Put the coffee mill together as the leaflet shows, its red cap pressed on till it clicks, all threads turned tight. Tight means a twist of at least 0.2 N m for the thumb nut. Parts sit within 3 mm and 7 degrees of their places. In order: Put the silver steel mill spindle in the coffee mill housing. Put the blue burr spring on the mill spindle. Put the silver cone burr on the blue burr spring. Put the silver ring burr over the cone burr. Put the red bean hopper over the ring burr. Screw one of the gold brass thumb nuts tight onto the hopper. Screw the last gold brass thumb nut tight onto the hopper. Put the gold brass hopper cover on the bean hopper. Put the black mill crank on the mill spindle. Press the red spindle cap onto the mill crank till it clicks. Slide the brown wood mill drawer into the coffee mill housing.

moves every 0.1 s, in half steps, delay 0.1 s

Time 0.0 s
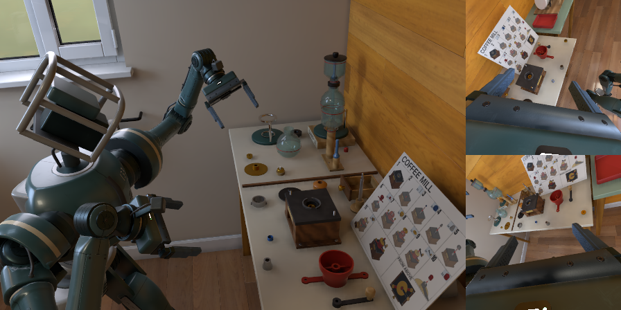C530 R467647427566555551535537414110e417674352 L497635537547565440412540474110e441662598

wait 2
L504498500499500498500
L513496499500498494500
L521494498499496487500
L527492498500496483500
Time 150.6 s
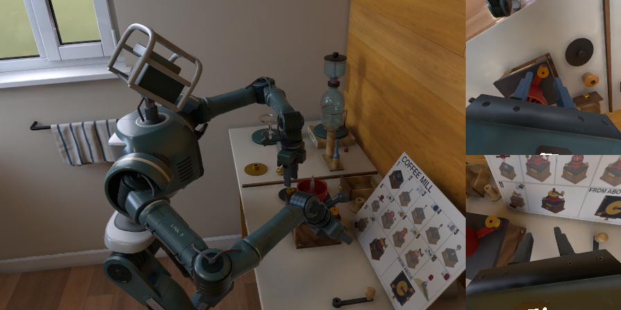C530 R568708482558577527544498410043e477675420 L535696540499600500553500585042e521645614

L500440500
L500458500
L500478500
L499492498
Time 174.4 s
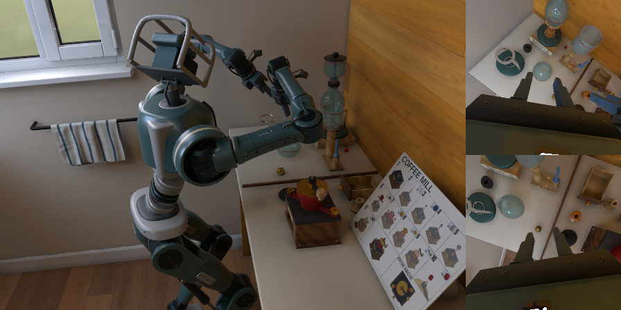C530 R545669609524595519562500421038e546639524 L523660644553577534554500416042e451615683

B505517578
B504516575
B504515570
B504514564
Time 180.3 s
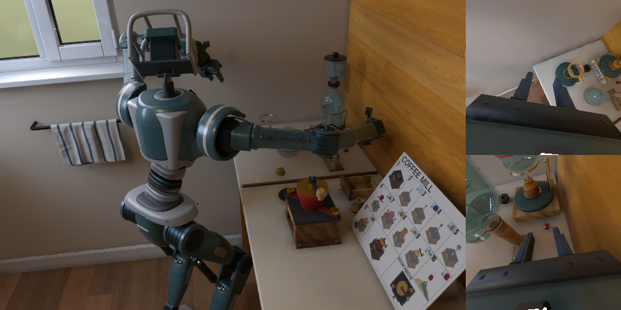C530 R612711632490558581599499513038e563662540 L474659687532577555586500449042e388614690

R496538532
R496538532
R497536529
R497524520
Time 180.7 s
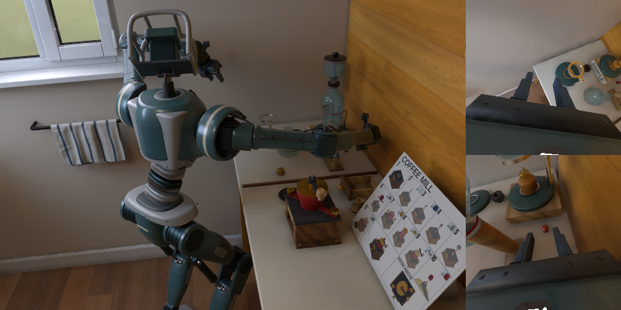C530 R612720640490558581599499513038e563668549 L474659687532577555586501449042e388614690

R500510511
hold
hold
hold
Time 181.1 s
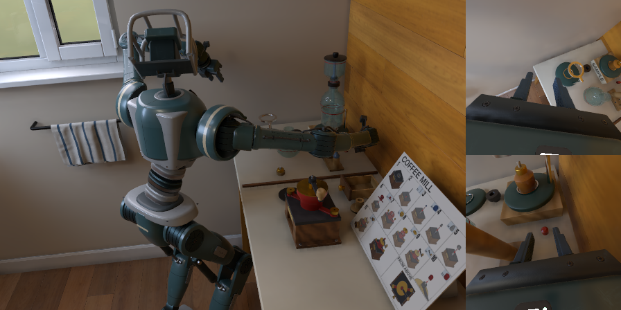C530 R611722642490558581599499513038e562668551 L474659687532577555586500449042e388614690

R500500500
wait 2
R498512512
R496524523
R495530530
R498528527501500502500
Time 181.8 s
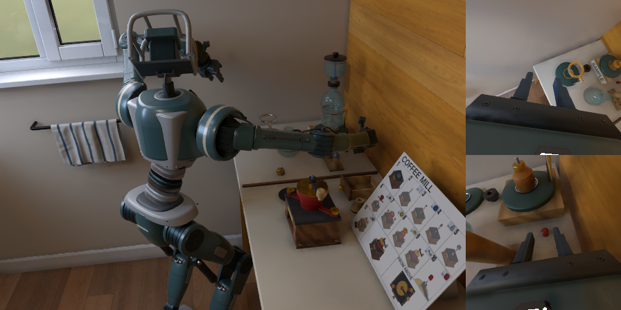C530 R611726645490558581599499513038e562670553 L474659687532577554586500449042e388614689

R497528525
R497526520
R497516514
R500508506
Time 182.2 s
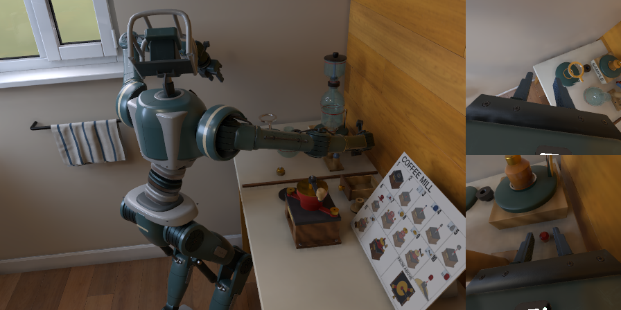C530 R610731650489558581599500513038e560675562 L474659687532577554586500449042e388614690

hold
hold
R500500500
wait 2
R500500500500500500462
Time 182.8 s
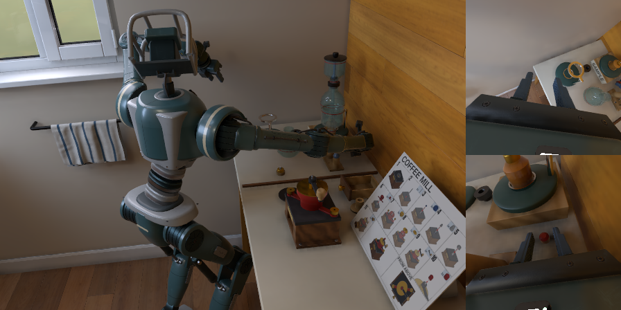C530 R610732650489558581599500513038e560675563 L474659687532577555586500449042e388614690

hold
hold
hold
hold
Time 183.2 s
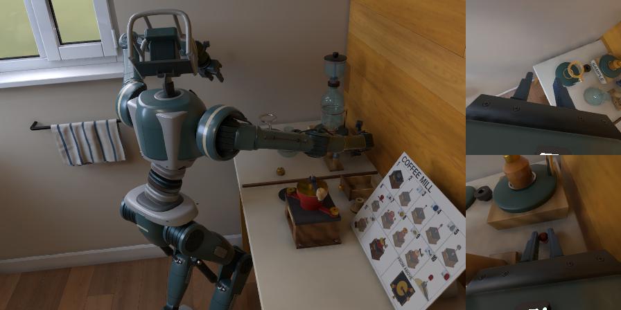C530 R610732650489558581599500513019e560675563 L474659687532577555586500449042e388614690

hold
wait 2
R501486487
R505472474
R506462467
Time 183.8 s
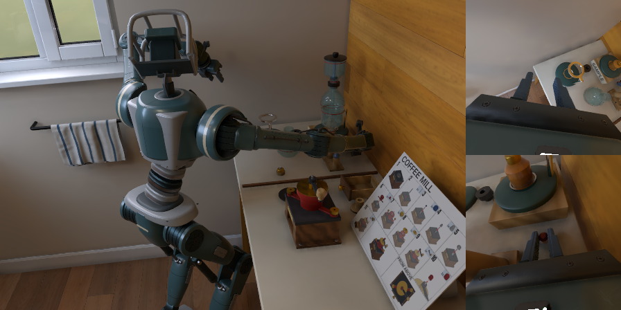C530 R611729648490558581599500513018e561673559 L474659687532577554586500449042e388614690

R503462469500498500500
R504460468
R503460464
R506454461
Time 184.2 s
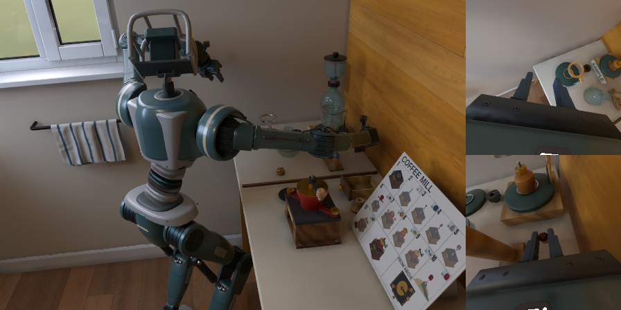C530 R612722642489558581599500514018e562669552 L474659687532577554586500449042e388614690

R505450459
R503448458
R498446458
R494438457
